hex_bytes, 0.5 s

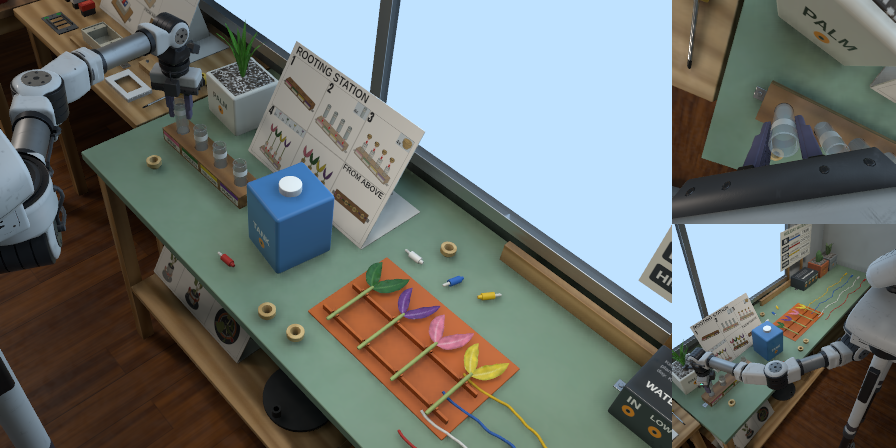R -315 1062 1363, 0 100 -1, 99 0 -15, 31. Base. Camera 1156, 4 72 69, 100 -6 0

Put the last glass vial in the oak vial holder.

8017FA972800800800FFF800800800
